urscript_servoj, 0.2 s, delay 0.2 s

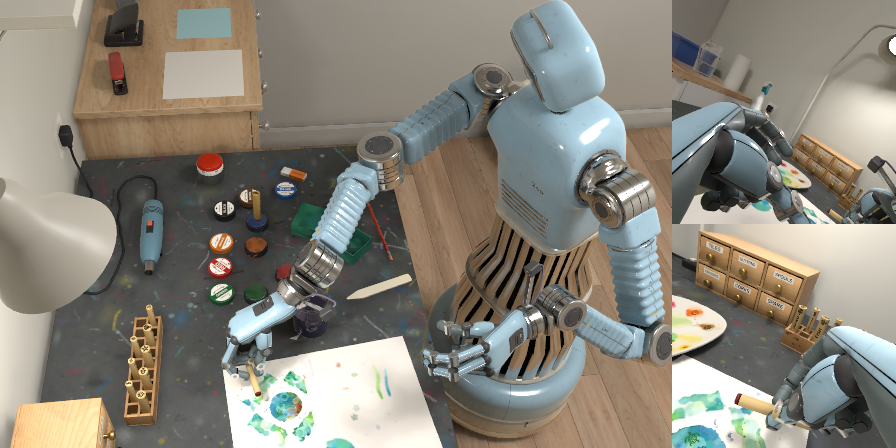R joints 98 17 -66 36 45 -51 75, 845 47 50, 6 34 -94, 97 -25 -3, 0, tips 17 74 127, 18 98 128, 7 70 78, -10 62 66, -21 61 58. L joints 8 34 13 141 20 -46 88, 559 225 160, 57 -76 -31, -82 -52 -23, 75, tips 16 -43 128, 26 -135 127, 6 -135 127, -9 -63 71, -21 -61 63. Torso joints 216. Camera 1113 693 1216, -38 -56 -74, -84 53 4
servoj([1.7127, 0.3040, -1.1451, 0.6359, 0.7846, -0.8871, 1.3117]) # right
rq_move(255) # right
set_thumb([0.017, 0.074, 0.127]) # right
set_index([0.018, 0.098, 0.128]) # right
set_middle([0.007, 0.070, 0.078]) # right
set_ring([-0.010, 0.062, 0.066]) # right
set_little([-0.021, 0.061, 0.058]) # right
servoj([0.1477, 0.6006, 0.2304, 2.4592, 0.3462, -0.8060, 1.5437]) # left
rq_move(77) # left
set_thumb([0.016, -0.043, 0.128]) # left
set_index([0.026, -0.135, 0.127]) # left
set_middle([0.006, -0.135, 0.127]) # left
set_ring([-0.009, -0.063, 0.071]) # left
set_little([-0.021, -0.061, 0.063]) # left
set_torso([0.216])

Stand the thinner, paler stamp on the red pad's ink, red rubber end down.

servoj([1.7193, 0.4618, -1.1870, 0.9375, 0.7303, -0.9805, 1.3197]) # right
set_thumb([0.016, 0.078, 0.126]) # right
set_index([0.018, 0.095, 0.127]) # right
set_middle([0.007, 0.069, 0.076]) # right
set_ring([-0.010, 0.063, 0.066]) # right
set_little([-0.020, 0.061, 0.059]) # right
rq_move(78) # left
set_thumb([0.016, -0.042, 0.127]) # left
set_middle([0.006, -0.136, 0.127]) # left
set_ring([-0.010, -0.063, 0.071]) # left
set_little([-0.020, -0.061, 0.062]) # left
